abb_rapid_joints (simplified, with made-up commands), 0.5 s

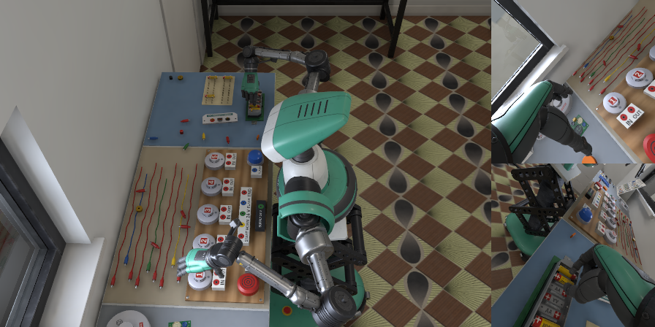R joints 72 112 -78 86 133 -95 -117, 247 -566 68, -1 -1 -100, 0 100 -1, 8, tips 15 30 124, 15 64 125, 6 43 72, -10 41 63, -22 40 57. L joints 101 110 -60 128 105 -78 7, 359 375 245, 0 0 -100, -97 26 0, 96, tips 15 12 123, 21 -106 124, 4 -106 125, -13 -107 122, -28 -104 102. Torso joints 218. Base. Camera 145 1052 1563, 6 -64 -77, -100 -5 -4
T_ROB_R: MoveAbsJ [72.3,111.9,-77.5,86.3,133.2,-95.4,-117.2], v10, fine, tool0;
T_ROB_R: g_MoveTo 8.4;
T_ROB_R: Set_thumb [14.8,30.0,124.2];
T_ROB_R: Set_index [15.4,63.7,125.5];
T_ROB_R: Set_middle [6.2,43.0,71.8];
T_ROB_R: Set_ring [-9.9,41.1,62.9];
T_ROB_R: Set_little [-22.1,40.2,57.1];
T_ROB_L: MoveAbsJ [100.9,109.8,-60.5,128.3,105.2,-77.8,7.3], v10, fine, tool0;
T_ROB_L: g_MoveTo 96.0;
T_ROB_L: Set_thumb [15.1,12.0,123.1];
T_ROB_L: Set_index [21.1,-105.7,124.2];
T_ROB_L: Set_middle [4.0,-106.2,125.3];
T_ROB_L: Set_ring [-12.5,-106.9,121.5];
T_ROB_L: Set_little [-28.1,-104.4,102.2];
Set_torso [218.3];
Set_base [0.0,0.0,0.0];

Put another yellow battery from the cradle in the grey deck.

T_ROB_R: MoveAbsJ [72.7,112.9,-75.6,83.8,135.6,-94.0,-109.4], v50, fine, tool0;
T_ROB_R: Set_thumb [14.6,30.2,124.3];
T_ROB_R: Set_index [14.8,63.2,125.3];
T_ROB_R: Set_middle [6.3,43.9,74.4];
T_ROB_R: Set_ring [-9.9,40.1,65.8];
T_ROB_R: Set_little [-21.6,39.9,58.1];
Set_base [0.0,-0.1,0.0];
